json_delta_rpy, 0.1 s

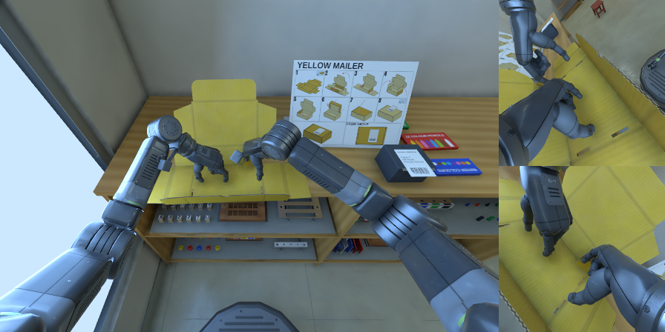R 529 -12 58, 0 0 -100, 90 43 1, 49, tips 15 3 125, 15 91 125, 6 43 75, -10 40 66, -21 39 59. L 512 119 17, 1 0 -100, 0 100 0, 42, tips 15 -8 124, 15 -86 125, 6 -44 73, -9 -40 65, -21 -40 58. Base. Head 0 47. Camera 86 0 571, 66 0 -75, 0 -100 0

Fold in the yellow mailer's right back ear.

{"right": {"position": {"x": -4.0, "y": -15.1, "z": 2.6}, "rotation": {"roll": 0.0, "pitch": 0.0, "yaw": 3.1}}, "left": {"position": {"x": 0.1, "y": 0.5, "z": -0.1}, "grip": 0.49}}
